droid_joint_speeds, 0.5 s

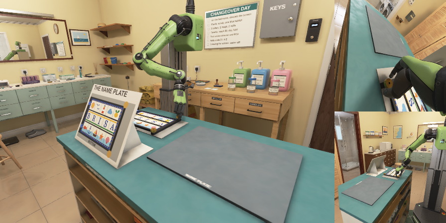R joints -31 47 112 -69 69, 297 -447 38, -13 -14 -98, 73 -69 0, 22, tips 15 22 125, 15 73 125, 6 44 73, -10 41 66. Torso joints 873. Base. Camera 870 -1152 367, -65 69 -32, 74 67 -3

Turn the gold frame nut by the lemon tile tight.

[-0.52, 0.56, -0.17, 1.42, -0.64, 0.78, 0.000, 0.000, 0.000, 0.000, 0.000, 0.000, 0.000, 0.000, 0.000, 0.000, 0.000, 0.000, 0.000, 0.000, 0.000, 0.000]
